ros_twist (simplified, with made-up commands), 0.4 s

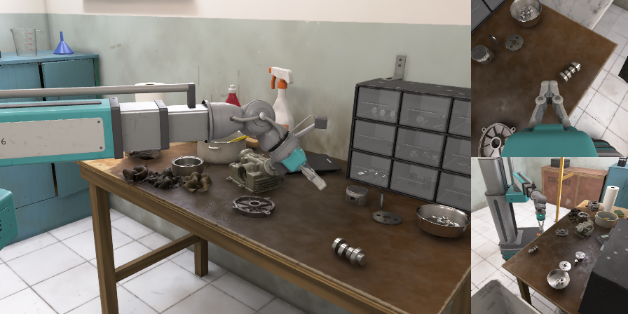R 269 -703 144, 1 -72 -69, -100 -1 0, 0. Camera -576 -578 483, 95 6 -32, 7 -100 1

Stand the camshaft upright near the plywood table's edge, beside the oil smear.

twist: {linear: {x: -0.003, y: -0.002, z: -0.006}, angular: {x: 0.05, y: -0.02, z: -0.03}}
gripper: {position: 0.040}
